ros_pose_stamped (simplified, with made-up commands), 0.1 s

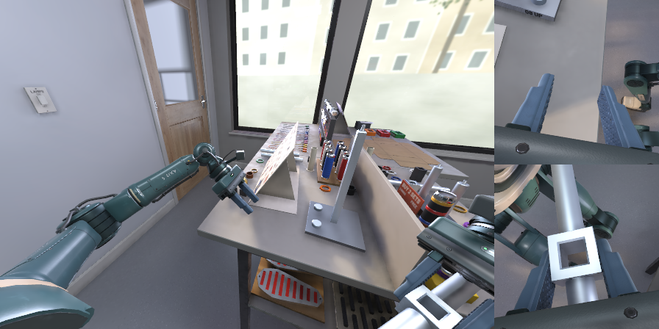R 292 -158 180, -48 57 -66, 76 65 0, 40. L 497 147 115, -3 -74 -67, -100 4 0, 46. Base. Head 19 27. Camera 116 30 452, 84 29 -45, 33 -95 0
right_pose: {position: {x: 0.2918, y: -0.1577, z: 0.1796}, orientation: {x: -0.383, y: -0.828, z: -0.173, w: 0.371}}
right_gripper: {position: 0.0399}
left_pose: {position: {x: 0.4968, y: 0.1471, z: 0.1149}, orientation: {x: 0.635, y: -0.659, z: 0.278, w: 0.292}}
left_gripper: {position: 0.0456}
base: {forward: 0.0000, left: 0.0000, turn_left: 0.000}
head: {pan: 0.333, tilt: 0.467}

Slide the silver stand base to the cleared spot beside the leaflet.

right_pose: {position: {x: 0.2917, y: -0.1575, z: 0.2140}, orientation: {x: -0.383, y: -0.827, z: -0.174, w: 0.373}}
right_gripper: {position: 0.0000}
left_pose: {position: {x: 0.5109, y: 0.0990, z: 0.1101}, orientation: {x: 0.720, y: -0.564, z: 0.316, w: 0.251}}
base: {forward: 0.0000, left: 0.0001, turn_left: 0.000}
